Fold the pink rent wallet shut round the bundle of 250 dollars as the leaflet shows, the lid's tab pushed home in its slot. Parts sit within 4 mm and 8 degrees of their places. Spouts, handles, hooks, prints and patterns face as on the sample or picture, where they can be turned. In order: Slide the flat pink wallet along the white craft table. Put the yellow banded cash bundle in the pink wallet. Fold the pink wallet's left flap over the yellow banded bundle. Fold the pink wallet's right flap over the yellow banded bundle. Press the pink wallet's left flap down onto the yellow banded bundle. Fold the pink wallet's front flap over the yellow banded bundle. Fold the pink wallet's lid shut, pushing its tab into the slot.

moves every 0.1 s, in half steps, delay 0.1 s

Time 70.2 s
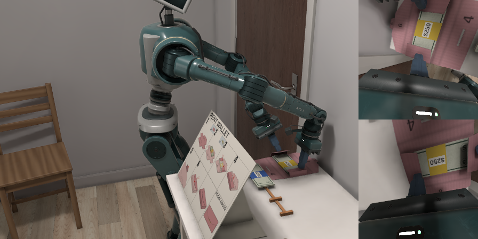C524 R605705580479598495479501598000e555614561 L591700607545585472412538472000e557630693

L503504476492500486500
L501506480496500488500
L500510484500498488500
L500512488502498488500
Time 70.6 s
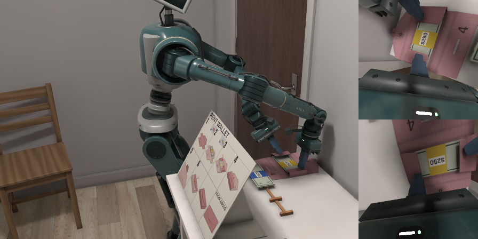C524 R605705580479598495479501598000e555614561 L590700603554579470416546470000e555632690

L500514492504498488500
L502516496504496490500
L502512498502498494500
hold
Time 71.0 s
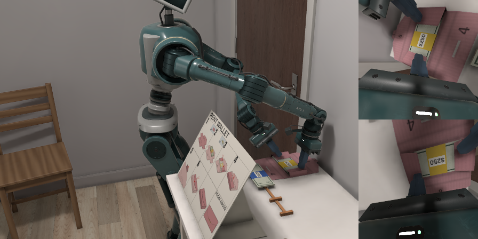C524 R605705580480598495479501598000e555614561 L590702601560575472421552469000e553634686

hold
R500518502506500500513 L502510504
R500512508512500502526 L502512508
R498512512512498502500 L502512510
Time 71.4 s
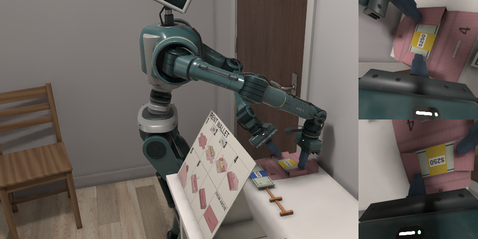C524 R605705581479598498480498598003e555614560 L590702602561574472421553469000e553634687

R500510508510498502531 L502510512
R500512508 L502512510
R498512508504500500527
R498514510 L504518504
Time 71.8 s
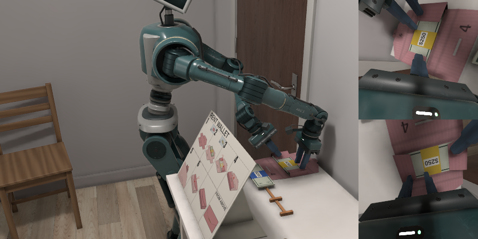C524 R604705584478597503480492598039e555615560 L590702603561574472421553469000e553634688

R498514510502498500522 L504520502
R496514512 L502520504
R496512514502498500517
R495512518
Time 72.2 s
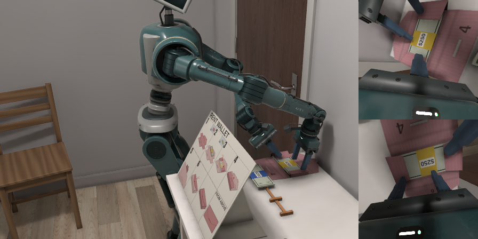C524 R604704586479598502480493598075e555614560 L590703602561574471421553469000e553634687

R496512516504498502517
R493510518
R493510518504498502517
R493510518 L502518508504498504500
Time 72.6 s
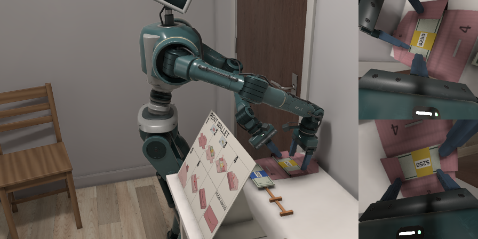C524 R603704589479598502481494598101e555614561 L590703602561574471421553469000e553634687

R494510516e506500506
R496512512504496502500
R496514508502496502500
R496516506498496500500
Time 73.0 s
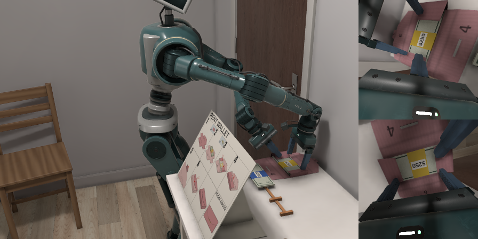C524 R603704591479598500480496598104e556613562 L590703602561574472421554469000e553634687

R496518506496496500500 L500514508
R496518504494498500500 L496496506
R498518504496498500500 L486478506500500506500
R498516504500496500500 L462470507494504514500
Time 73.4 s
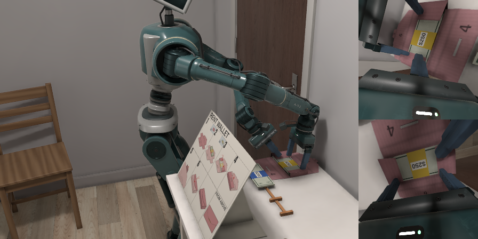C524 R603705591480598493479503598104e557613564 L589702603560575472421553469000e554633689

L442474510489506524500
L432482510487508528500
L434488504485510528500
L446500494485510530500
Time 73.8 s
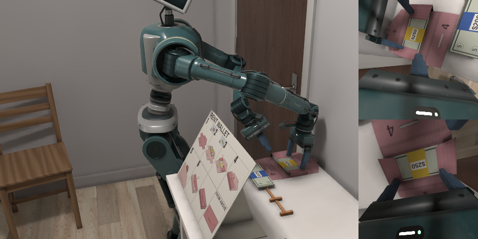C524 R603705591481598492479504598104e557613564 L576696605546581463412536470000e558633699

L460512485485510530500
L469516477485510530500
L473518477485510530500e496510506
L473518477485510528500e496508502
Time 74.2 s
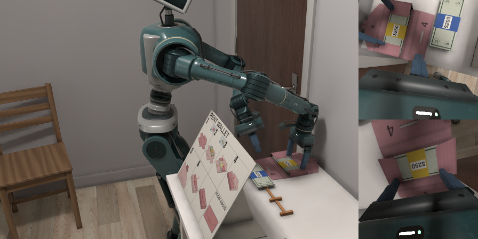C524 R603705591481598492479503598104e557613564 L567698601524584451404512474000e557635702

L475518477485508526500
L481524481489506520500
L488530488494504514500
L494534494496502508500
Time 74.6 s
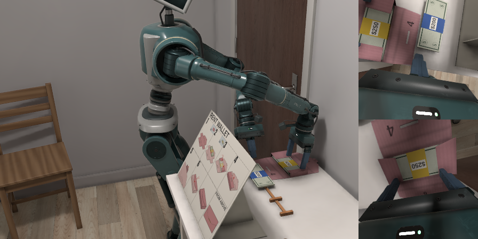C524 R603705591481598492479503598104e557613564 L562702597507581442402494479000e555638701

L500532500
L502518502
L502512500
R498514502502498502500
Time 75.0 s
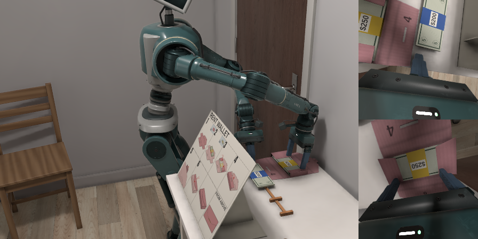C524 R603705591481598492479504598104e557613564 L561706596505580440402491480000e554640701

hold
hold
R498520502
R496524502502498500497
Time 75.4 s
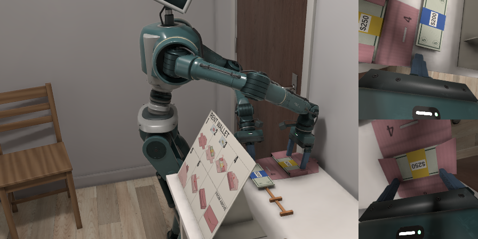C524 R603705591481598492479504598103e558613564 L561706596505580440402491480000e554640701

hold
R498524500502498502497
hold
R498524498
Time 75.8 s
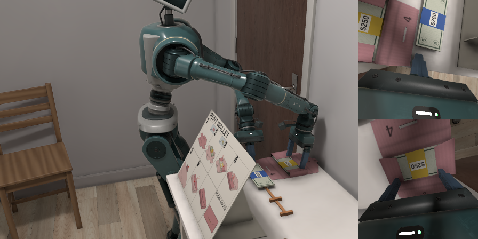C524 R603705592481598492479504598099e558613564 L561706596505580440402492480000e554640701

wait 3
R498526498 L510510504
L518508507502502500500
L524506507
L524506507
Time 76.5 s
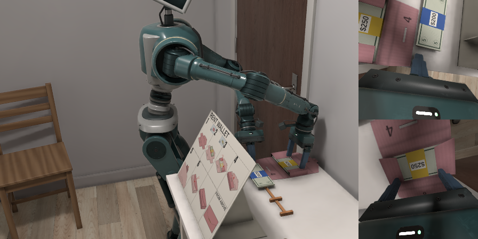C524 R603705592481598492479504598099e558613564 L563706597504580440402491482000e555640702

L516506504
L512504502
L512502502
L512500502
L512494502
L514486502
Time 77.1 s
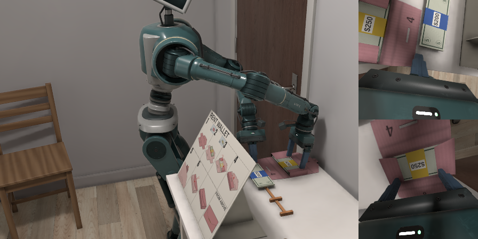C524 R603705592481598492480504598098e558613564 L563705597504580440402491481000e555639702

L516480502
L520476503
L526474505
L532474505
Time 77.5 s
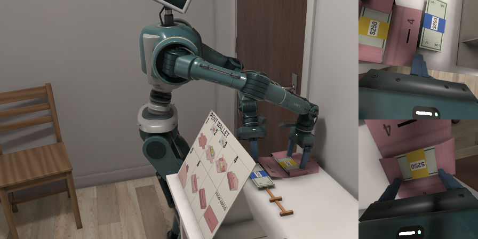C524 R603705592481598492480504598098e558613564 L565700598504580440402491482000e557636703

L540474507
L540480507
L516494502502498496500
L486508496
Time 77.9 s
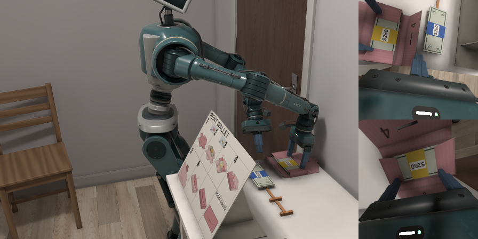C524 R603705592481598492480504598098e558613564 L570694599504580440402491481000e559633704

L466528491502498496500
L464542489500498496500
L476546491
L490542496500498498500
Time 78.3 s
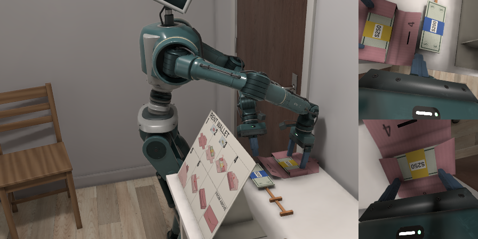C524 R603705592481598492480504598098e558613564 L563701597507580441402494480000e555638702

L498528500
hold
hold
hold
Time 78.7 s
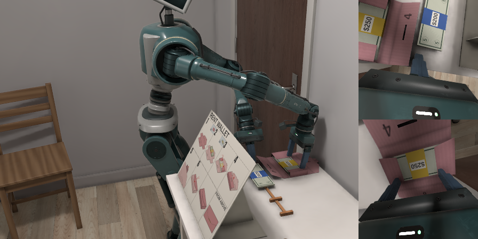C524 R603705592481598492480504598098e558613564 L562705597508580441402495479000e554640702

L508502500500502504500
L514504500500504508500e508486498
L516502502
L516498502
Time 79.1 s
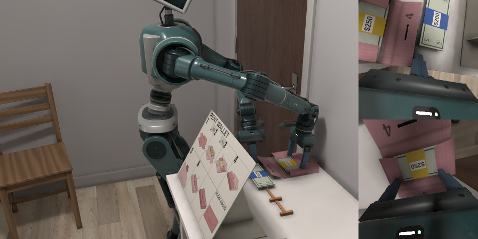C524 R603705592481598492480504598098e558613564 L564705598505580441402492481000e555638701

L518490503
L526478505
L540472507502498498500
L552476509502498496500
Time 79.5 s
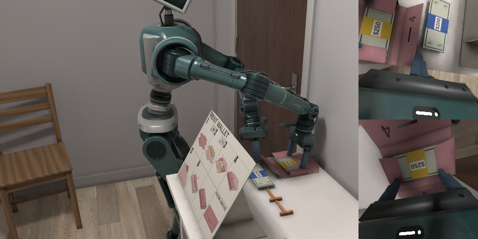C524 R603705592481598493480504598098e558613564 L568700599505581441402492481000e557635703

L558488512500498494500
L556502512500498494500
L532518507500498496500
L508532500500498496500
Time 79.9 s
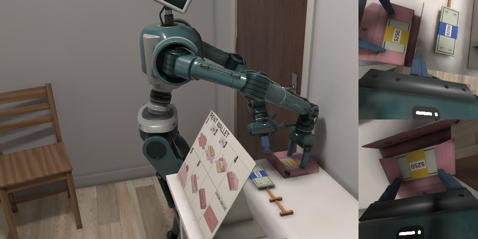C524 R603705592481598492480504598098e558613564 L578699601509580441402496480000e558633704

L490534496
L486526496498500498500
L492522496
L502518500498500500500
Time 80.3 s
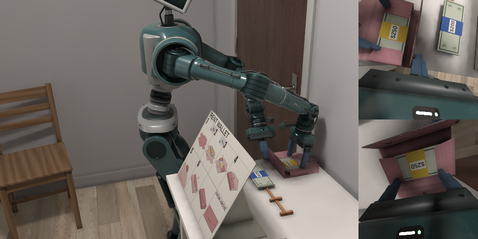C524 R603705592481598492480504598098e558613564 L575705600511579440402498479000e556637703

L512510500
L518504503
L516500502498498500500
L512496502
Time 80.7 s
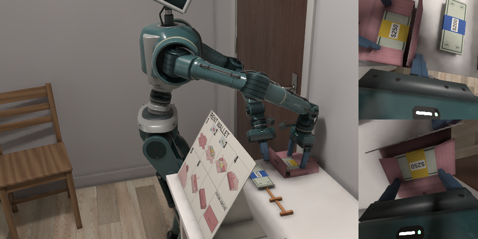C524 R603705592481598493480504598098e558613564 L576705600511578439402497479000e556637703

L512492502
L514490502500500498500
L518488503
L520486503498500500500
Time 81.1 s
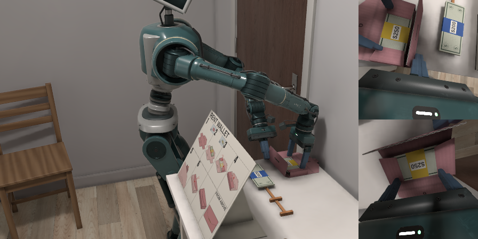C524 R603705592481598493480504598098e558613564 L577703601510578438402497479000e557636704

L522488505
L522492505498498498500
L522496503
L520498503
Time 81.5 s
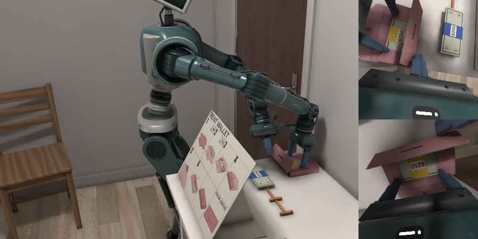C524 R603705592481598493480504598098e558613564 L580701601511577437402497479000e558635705

L516498502500500498500
R494526498 L512498502
L508492500498500500500
L506488500496500500500
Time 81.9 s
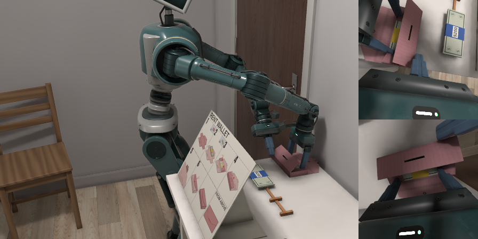C524 R603705592481598493480504598098e558613564 L582700602511577437402497479000e558635706

L506486500498498496500
L508488500498498494500
L514492500498498492500
L522498503500498492500
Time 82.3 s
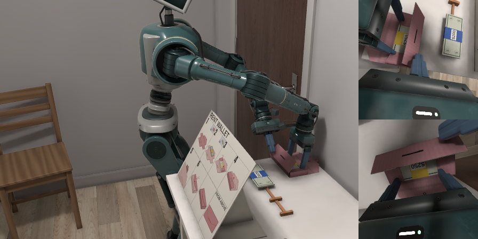C524 R603706592481598492480504598098e558613564 L584697602516575435403502478000e559634708

L524504505500496494500
L524508505498496494500
L520514503498498494500
L518516503500498492500
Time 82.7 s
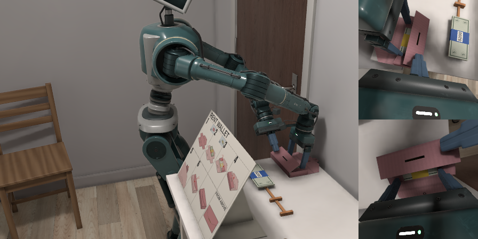C524 R603706592481598492480504598098e558613564 L588698603521573435403506476000e558635708

L512514502500496490500
L506512502498494486500e494514506
L504516502498494486500
L502518502498496486500
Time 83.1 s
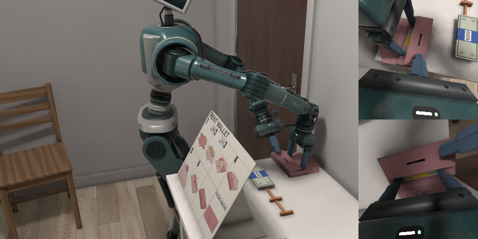C524 R603706592481598492480504598098e558613564 L589700603530570435405515472000e557638709

L502516502
hold
L502516500
hold
hold
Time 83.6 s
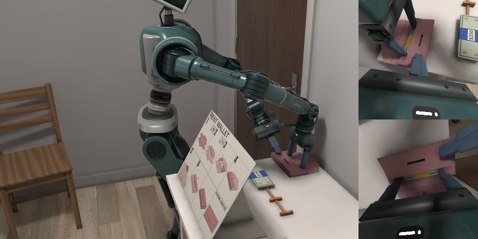C524 R603705592481598492480504598098e558613564 L589700603534567434406519471000e556640710

R496520498
R498516496 L500518500
R496514496 L496518500
R492516494 L492518500
R482516491 L484518498
R470516489 L476518495
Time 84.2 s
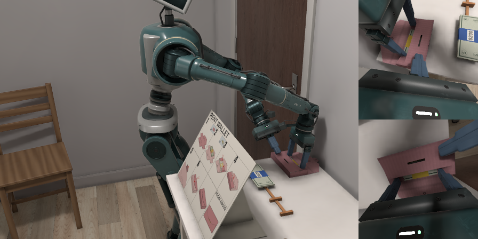C524 R603705592482598493480503598098e557613563 L588700603534567434406519471000e555641710

R460516487 L470518493
R458516485 L466520493
R456516485 L466520493
R456516485 L466520493
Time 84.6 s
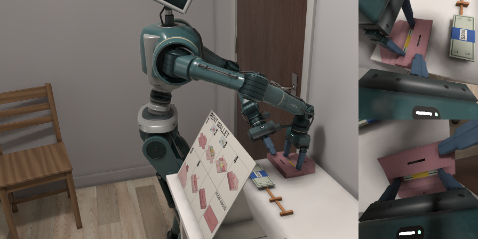C524 R597705590482598493480503598098e554611557 L581700601534567434406519471000e553644710

R458516485e485494480 L468520493
R462516487 L474520495
R468516489 L482520497
R476514491 L488520500
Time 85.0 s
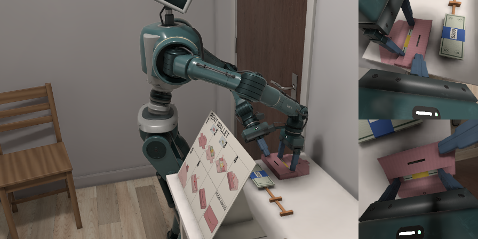C524 R592705588483598493480503598098e551610554 L576700599534567434406519471000e551647709

R482508491 L494522500
R486500494 L496524502
R494490496
R508482500502498502486
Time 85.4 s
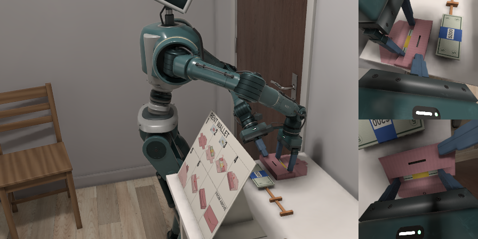C524 R590705587481598493479503598098e550609553 L575700599534566433406519471000e550647709

R526476507504498494500
R538480509508498488474
R540486509512500484500
R540490509512500482478
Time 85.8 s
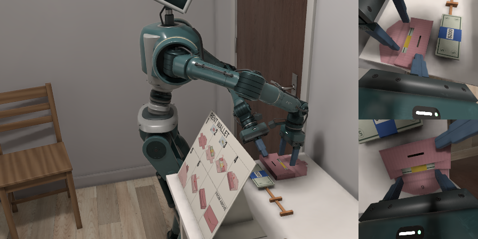C524 R595700589487599497479500598073e550608552 L575700599534566433406519471000e550647709

R538496507512500482500
R534502507513500482482
R532504505513500482500e496500494
R530504505513500482482
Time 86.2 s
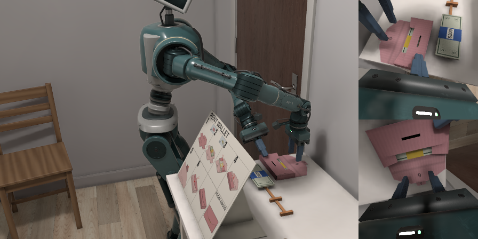C524 R603699591501600507478493597043e548608550 L575700599534566433406519471000e550647709

R532504505511502482500
R532506507513502482478
R536506507515500480500
R538510507515500478479
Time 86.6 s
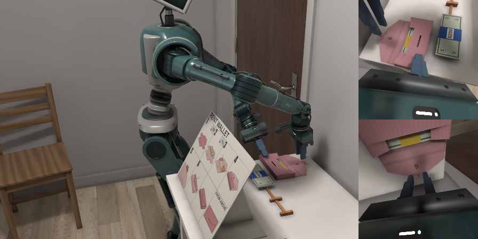C524 R611700592516597518477486596012e546610548 L575700599534566433406519471000e550647709

R538522509515502478500
R534536507515502480500
R522538505508500486500
R508534500
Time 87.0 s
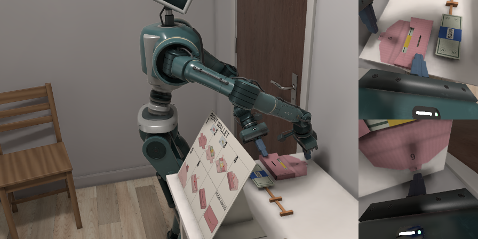C524 R617705594529592526476481595000e545616549 L575700599534566433406519471000e550647709

R502520500
R500508500
hold
hold
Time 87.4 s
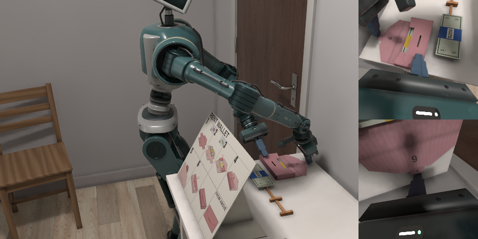C524 R618708594530592526475481595000e546617550 L575700599534566433406519471000e550647709

R500508498502502500500
R496508496502504500500
R492508494500504502500
R488508494
R488506494
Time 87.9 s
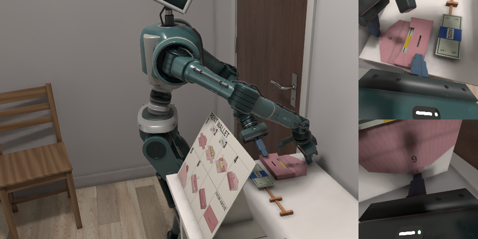C524 R617708594532591526477480595000e545617549 L575700599534566433406519471000e550647709

R492502496
R492498498
R492496498
R492496498
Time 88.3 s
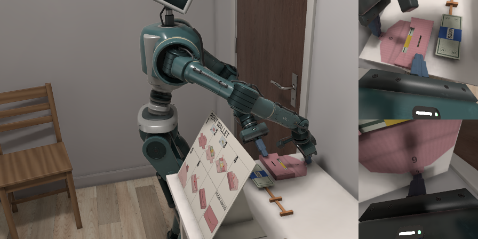C524 R617707593532591526477481595000e544616548 L575700599534566433406519471000e550647709

R490496498
R490496498
R494498498
R506502500
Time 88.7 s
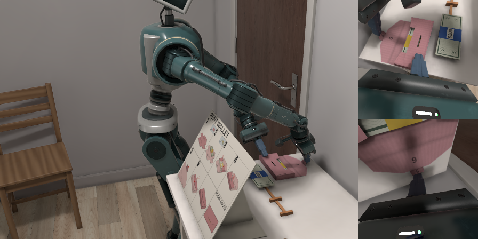C524 R615706593531591526477481595000e543615547 L575700599534566433406519471000e550647709

R516504502
R518510505e516502516
R514516502
R508512500
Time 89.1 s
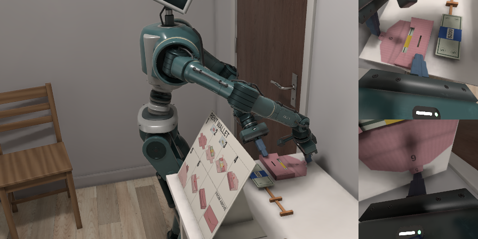C524 R618707594531592526477481595000e546616550 L575700599534566433406519471000e550647709

hold
hold
hold
R500502496500502500500
R496502492500504500500
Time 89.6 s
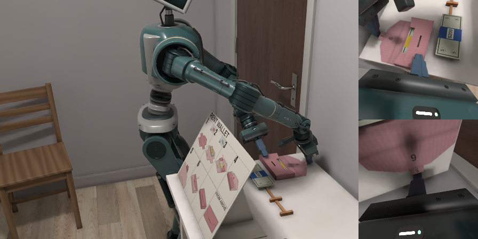C524 R618708594531592526478481596000e546616550 L575700599534566433406519471000e550647709

R492498492
R492494496
R494494498
R492496498
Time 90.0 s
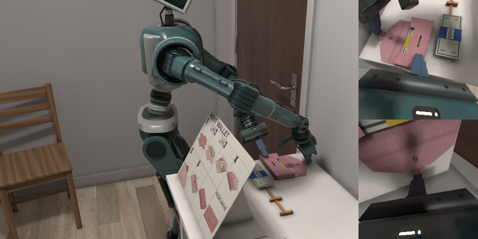C524 R616707593531592525479481596000e544615548 L575700599534566433406519471000e550647709

R490498498
R492498498
R492500498
R492504498
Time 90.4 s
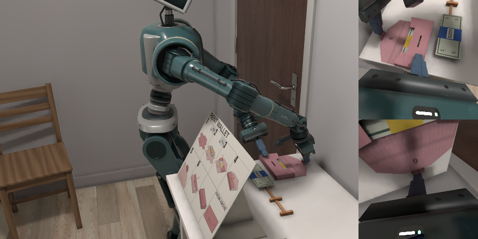C524 R614706592531592525479481596000e543614546 L575700599534566433406519471000e550647709

R492508498
R492510498
R494512498
R494512498
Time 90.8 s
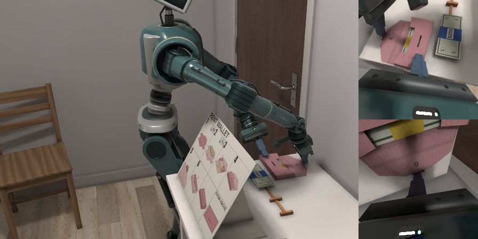C524 R613707592532591525479481596000e542615546 L575700599534566433406519471000e550647709

R496504498
R500494498
R508486500
R516484504500500502500
